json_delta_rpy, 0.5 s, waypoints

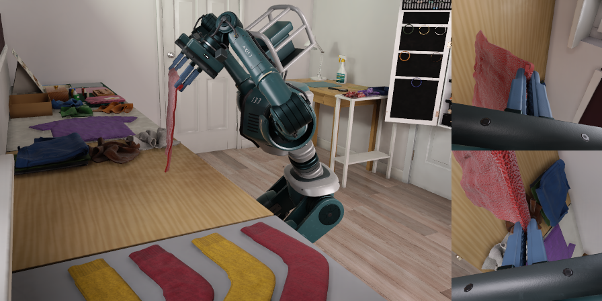R 407 -47 1168, 67 1 -74, 74 0 67, 4. L 402 328 1164, 66 2 -75, 75 0 66, 4. Base. Camera 458 1462 1337, -15 -94 -30, -99 16 1

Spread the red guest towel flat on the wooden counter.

{"right": {"position": {"x": -1.4, "y": -0.8, "z": 0.3}, "rotation": {"roll": -0.3, "pitch": -0.1, "yaw": -0.4}, "grip": 0.00}, "left": {"position": {"x": -0.5, "y": 1.3, "z": 0.0}, "rotation": {"roll": 0.0, "pitch": 0.0, "yaw": 0.1}, "grip": 0.00}, "base": {"forward": -29.1, "left": 68.3, "turn_left": 12.8}}
